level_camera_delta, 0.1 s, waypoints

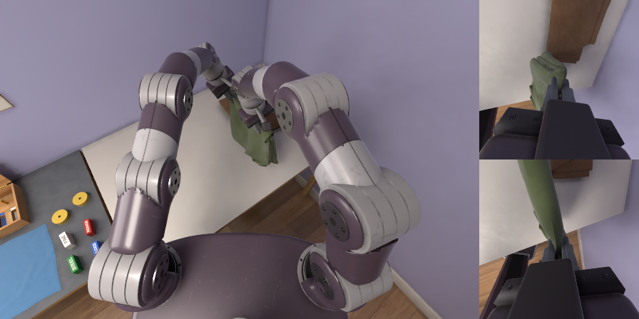R 72 604 507, 23 96 15, 81 -28 52, 15. L -24 605 653, 36 90 23, 76 -43 48, 11. Base. Head 0 58. Camera 1664, 0 85 53, 100 0 0

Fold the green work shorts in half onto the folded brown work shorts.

R500500500500499500494 L500499500500499500496 B500500499 E498501
